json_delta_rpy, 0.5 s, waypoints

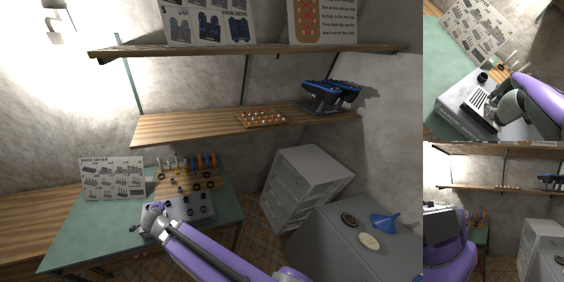R 400 485 134, 3 5 -100, 93 35 5, 9, tips 16 36 122, 24 61 122, 6 59 123, -8 28 64, -17 31 56. Base. Camera 42 176 922, 80 2 -60, 3 -100 0

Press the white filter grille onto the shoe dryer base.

{"arm": {"position": {"x": 0.0, "y": 0.0, "z": -8.0}, "rotation": {"roll": 0.2, "pitch": -0.3, "yaw": -0.3}, "grip": 0.00, "thumb": {"thumb_x": 1.3, "thumb_y": 20.5, "thumb_z": -8.5}, "index": {"index_x": -1.6, "index_y": -10.0, "index_z": -2.8}, "middle": {"middle_x": -0.6, "middle_y": -12.5, "middle_z": -5.9}, "ring": {"ring_x": -0.2, "ring_y": 0.1, "ring_z": -0.3}, "little": {"little_x": 0.4, "little_y": 0.1, "little_z": 0.7}}, "base": {"forward": -0.4, "left": -0.2, "turn_left": 0.0}}
